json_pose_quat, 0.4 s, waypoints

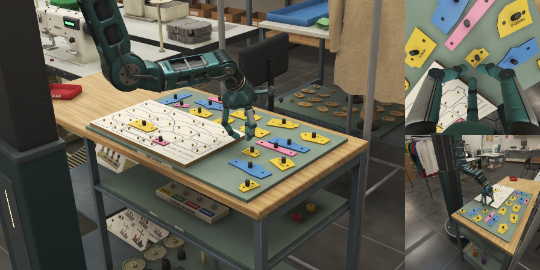R 487 -73 71, 7 -7 -100, -94 -32 -4, 24, tips 0 -20 152, 17 10 152, -17 10 152. Base. Camera -480 -1097 725, 56 71 -42, 77 -64 -5
{"arm": {"position": [0.487, -0.073, 0.071], "rotation": [0.007, 0.812, -0.581, 0.047], "gripper": 0.024, "thumb": [0.000, -0.020, 0.152], "index": [0.017, 0.010, 0.152], "middle": [-0.017, 0.010, 0.152]}, "base": [0.000, 0.000, 0.000]}

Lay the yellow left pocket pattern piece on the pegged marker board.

{"arm": {"position": [0.495, -0.095, 0.066], "rotation": [0.009, 0.764, -0.643, 0.051], "thumb": [0.000, -0.021, 0.152], "index": [0.018, 0.010, 0.152], "middle": [-0.018, 0.010, 0.152]}}
